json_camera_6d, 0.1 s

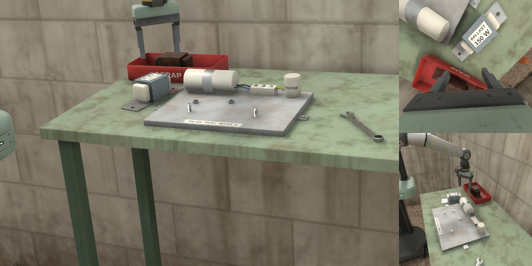R -101 -209 1669, 8 92 37, -97 17 -20, 78. Camera 1388, -8 -93 -37
{"arm": {"position": [-0.101, -0.209, 1.669], "rotation": [0.243, 0.344, -0.907, -0.967, 0.165, -0.196], "gripper": 0.078}}

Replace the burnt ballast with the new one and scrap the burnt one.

{"arm": {"position": [-0.111, -0.191, 1.628], "rotation": [-0.192, 0.376, -0.906, -0.978, -0.002, 0.206], "gripper": 0.078}}
